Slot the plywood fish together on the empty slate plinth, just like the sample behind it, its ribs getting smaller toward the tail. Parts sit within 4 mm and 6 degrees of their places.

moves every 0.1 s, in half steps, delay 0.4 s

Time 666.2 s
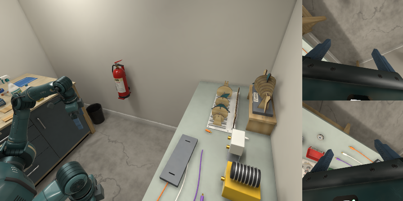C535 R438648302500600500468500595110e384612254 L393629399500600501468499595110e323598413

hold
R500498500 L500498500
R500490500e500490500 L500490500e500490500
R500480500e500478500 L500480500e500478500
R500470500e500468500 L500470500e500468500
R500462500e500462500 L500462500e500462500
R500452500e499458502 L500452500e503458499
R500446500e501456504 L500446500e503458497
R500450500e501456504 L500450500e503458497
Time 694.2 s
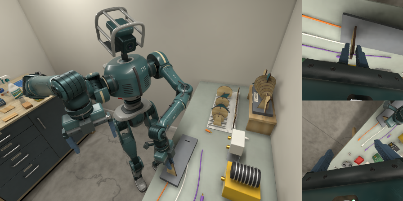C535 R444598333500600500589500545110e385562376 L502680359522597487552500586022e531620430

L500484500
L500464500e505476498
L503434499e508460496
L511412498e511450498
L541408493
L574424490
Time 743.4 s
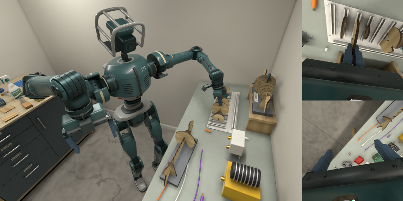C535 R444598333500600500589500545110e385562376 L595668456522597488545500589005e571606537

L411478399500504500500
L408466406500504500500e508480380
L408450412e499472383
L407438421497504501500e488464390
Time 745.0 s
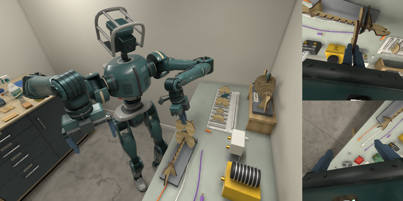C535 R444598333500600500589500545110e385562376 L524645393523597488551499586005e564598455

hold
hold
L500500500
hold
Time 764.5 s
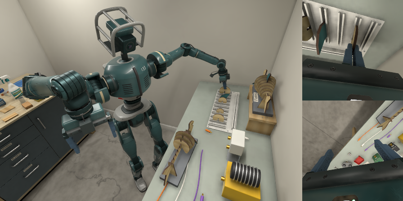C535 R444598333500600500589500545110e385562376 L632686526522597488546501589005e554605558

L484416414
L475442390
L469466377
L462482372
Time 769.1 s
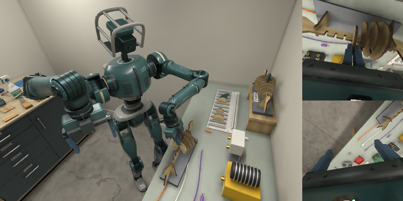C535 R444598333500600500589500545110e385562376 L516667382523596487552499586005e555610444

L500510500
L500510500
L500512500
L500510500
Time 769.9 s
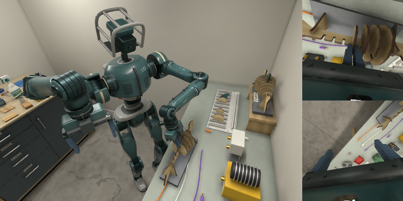C535 R444598333500600500589500545110e385562376 L516671382523596487552499586005e555613444

L500498500500500500500
hold
hold
hold
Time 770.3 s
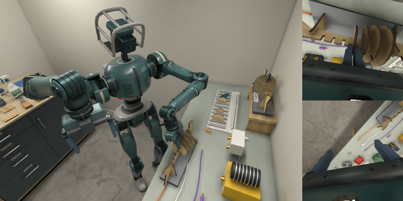C535 R444598333500600500589500545110e385562376 L516672382523597488552499586009e555613444

hold
L500486500
L502468501500500500507
L506440502e506462502
L514416507
L536406517
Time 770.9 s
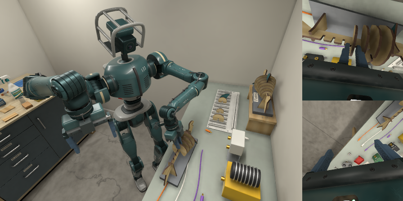C535 R444598333500600500589500545110e385562376 L516672382523597487552499586017e555613444

L563412533
L587432548
L600454559500498500500
L605480564e557490592
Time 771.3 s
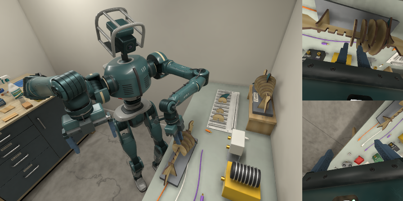C535 R444598333500600500589500545110e385563376 L517662382523596487552499586024e556606445

L603500570502496501500
L597524573
L591548572500496500500
L585562572500496500500
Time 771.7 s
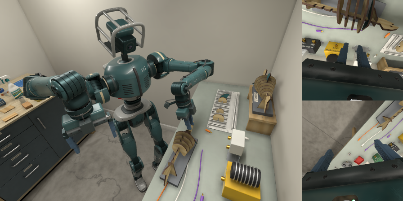C535 R444598333501600500589500545110e385563376 L534645392523596487551500586024e567600459

L582564574500496500500e517522597
L582548580e509512601
L581532588500496500500e502508609
L581522596e493506610
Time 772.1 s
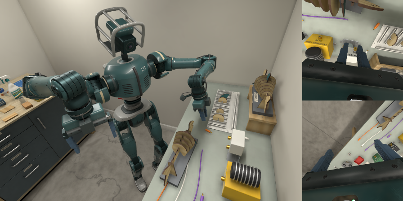C535 R444598333500600500589500545110e385562376 L555649407522597488549500587024e577603481

L579518600502496501500e486500612
L572532595e480500599
L559548585
L542562561501500498500
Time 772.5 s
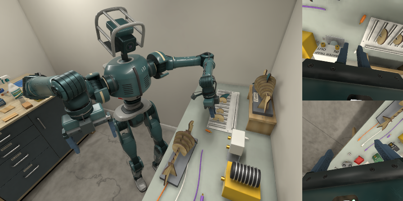C535 R444598333501600500589500545110e385562376 L573660423522597488547500588024e580607504

L525566536
L511556517
L502536505
L500518500
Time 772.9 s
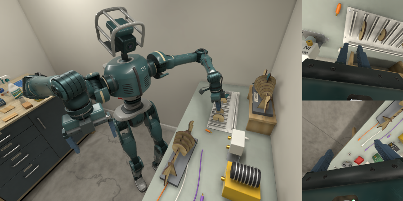C535 R444598333500600500589500545110e385562376 L588667443521597489546500589024e576607525

hold
hold
hold
L500506500
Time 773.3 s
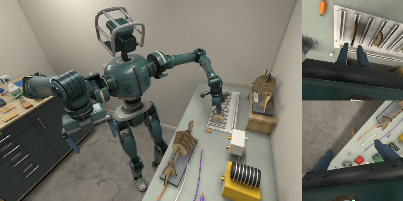C535 R444598333500600500589500545110e385562376 L592679448522597489546500589024e574609529

L500516500
L499528502
L500534500500500500492
L498528499
L498520499
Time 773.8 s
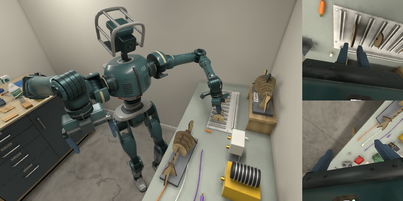C535 R444598333500600500589500545110e385562376 L592680448522597489546500589024e574609528

hold
hold
L500500500
L500500500500498500484
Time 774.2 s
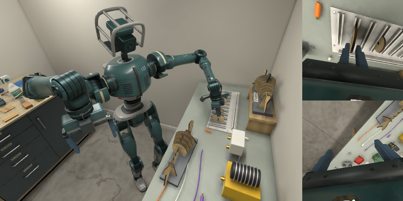C535 R444598333500600500589500545110e385562376 L591686448522597489546500589016e575611527

L500502500
L500502500500500500500
hold
hold
hold
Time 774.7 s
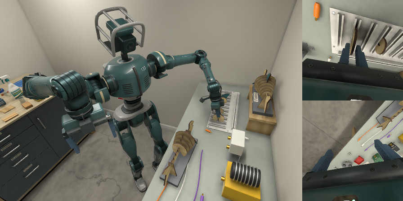C535 R444598333500600500589500545110e385562376 L591687448522597489545500589014e575611527

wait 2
L500486500
L499466497
L494438487
L482420472
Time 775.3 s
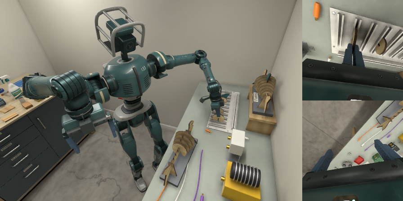C535 R444598333500600500589500545110e385562376 L591687448522597489545500589005e575611527

L464428445
L446446419e523492423
L430466403500502500500
L422476396
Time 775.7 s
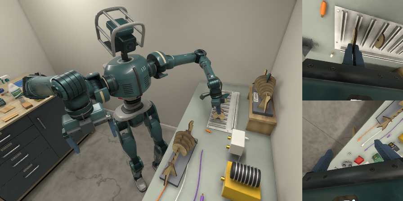C535 R444598333500600500589500545110e385562376 L590678447522597489545500589005e575610527

L417470399500504500500
L416458402
L417446411497504501500e490482390
L414440414e483474392
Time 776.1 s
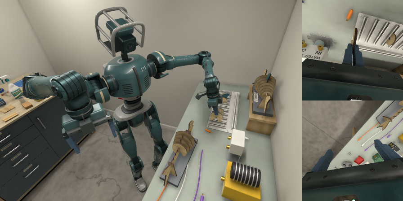C535 R444598333500600500589500545110e385562376 L578667430523597489546499589005e579608513

Re500502500 L412436418500504500500e473470391
L409440421500504500500e462470391
L403446421500504500500e451470392
L399458426500504500500e442476395
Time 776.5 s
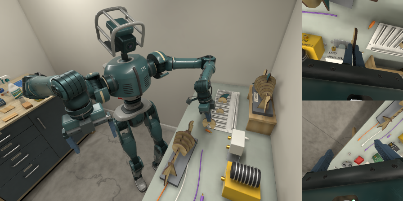C535 R444598333500600500589500545110e385562376 L560657409522597488548500588005e579607488

L392476426e435486401
L393500430498502499500e430496410
L400532439e432508423
L419558452
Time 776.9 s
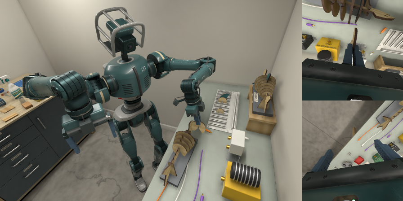C535 R444598333500600500589500545110e385562376 L540645393523597488550499586005e571601465

L447578471
L473584486
L491568495
L498544499
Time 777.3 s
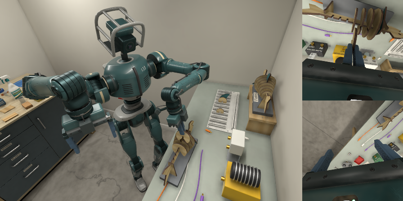C535 R444598332500600500589500545110e385562376 L518647379523597488551499586005e556599445

L502522501
hold
hold
hold
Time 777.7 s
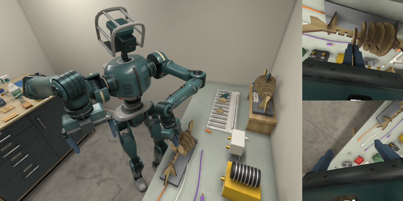C535 R444598333500600500589500545110e385562376 L512662376523597487551499586005e550607440

L500502500
L498506499
L498510499
L499510502
L499512502
